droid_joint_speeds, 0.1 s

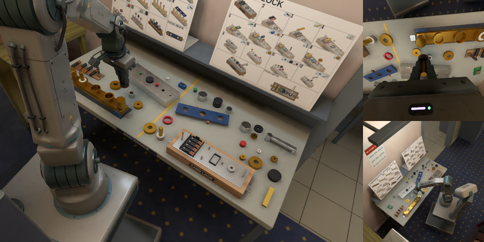R joints -31 5 -19 125 -5 42 29, 451 69 150, 17 -5 -98, 23 97 -1, 15. Torso joints 487. Base. Camera -171 -319 745, 65 15 -75, 34 -93 11

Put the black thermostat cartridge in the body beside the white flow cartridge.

[-1.03, 0.28, -0.41, -0.30, 0.07, 0.11, 0.59, 1.00, -0.011, 0.000, 0.000, 0.00]
